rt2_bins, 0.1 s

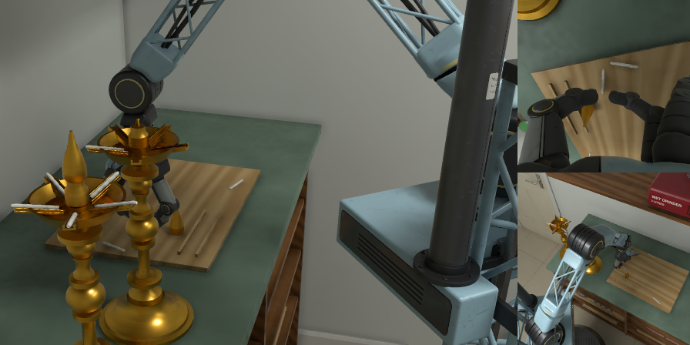R 512 468 66, 0 1 -100, 78 62 1, 16, tips 0 -21 158, 30 122 159, 0 18 160, -30 125 157. Base. Camera -689 796 756, 81 -39 -43, -42 -91 3

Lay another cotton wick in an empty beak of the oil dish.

0 128 128 125 128 128 128 228 128 128 128 128 128 128 128 128 128 128 128 128 128 128 128
